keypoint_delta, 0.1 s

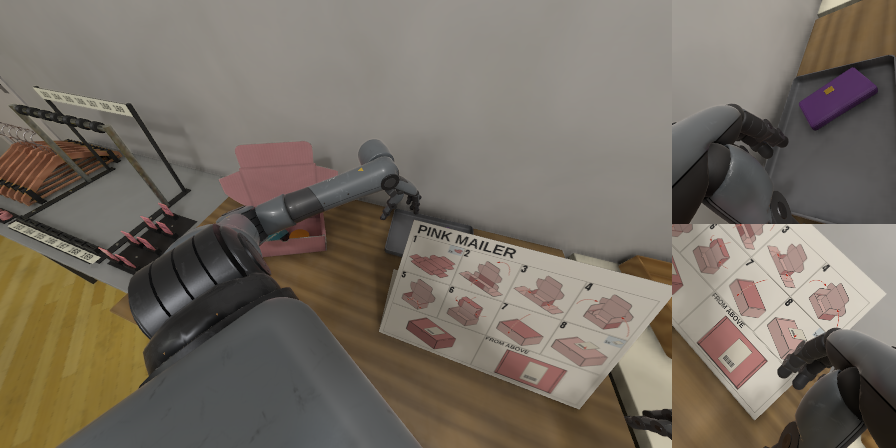R 471 466 -42, 1 98 18, 7 -18 98, 73, tips 17 2 123, 28 92 125, 6 91 125, -17 91 121. L 198 494 496, -1 100 -5, -94 -2 -33, 93, tips 17 8 123, 29 -101 125, 6 -102 125, -18 -102 121. Base. Head 49 48. Camera 1382, 0 74 67, 100 0 0

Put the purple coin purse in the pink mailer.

R500500500500501496501500504t500500500i500500500m500500500r500500500 L554510488506502508501498493t500500500i500500500m500500500r500500500 B500500500 E499500
